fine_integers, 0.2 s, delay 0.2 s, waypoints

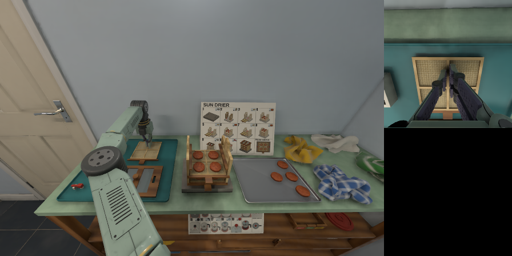R 857 253 27, 0 0 -100, -3 -100 0, 5. Base. Camera 245 -2 541, 84 -2 -55, -2 -100 0
85695,25312,2693,31406,-482,2,515,0,0,0

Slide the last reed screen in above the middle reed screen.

81454,23539,7637,31383,-470,-27,0,-88,-52,3
